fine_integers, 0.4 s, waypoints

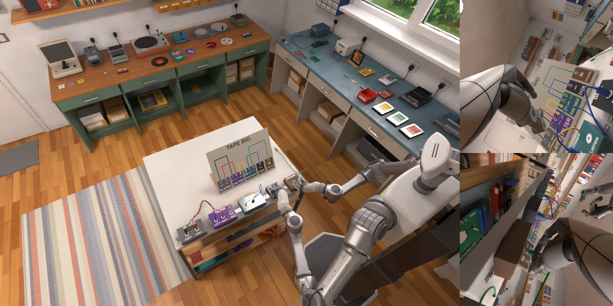R 515 121 67, 97 -7 -24, 9 99 8, 0, tips 19 46 121, 19 67 124, 7 49 68, -11 47 60. L 482 361 181, 78 17 -61, -59 51 -62, 14, tips 16 -29 122, 17 -73 124, 7 -47 80, -11 -44 71. Base. Camera 20 886 1408, 53 -31 -79, -52 -85 -2
51481,12115,6669,1399,18035,144,0,1895,4588,12145,1917,6722,12371,706,4886,6782,-1087,4712,5997,48177,36091,18112,-11856,19093,-3780,1438,1616,-2922,12225,1746,-7273,12394,705,-4689,7978,-1077,-4367,7119,0,0,0

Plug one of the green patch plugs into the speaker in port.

51534,12026,7537,1390,18017,130,0,2091,5068,11952,1952,6105,12170,708,4853,6770,-1085,4671,5996,48199,36093,18112,-11857,19093,-3780,1442,1607,-2885,12209,1745,-7247,12370,703,-4703,7911,-1075,-4368,7091,0,4,0
